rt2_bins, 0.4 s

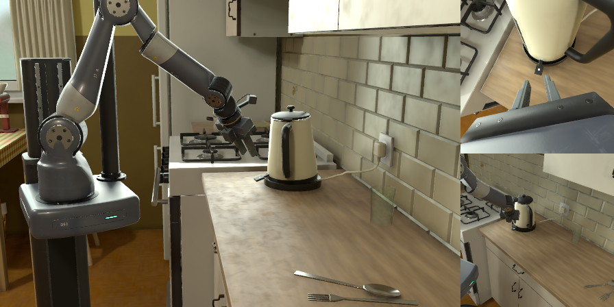R 157 512 122, -18 54 -82, 95 31 0, 30. Camera 1430 -225 446, -86 46 -22, 47 88 0

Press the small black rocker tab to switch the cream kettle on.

0 131 117 141 128 128 128 62
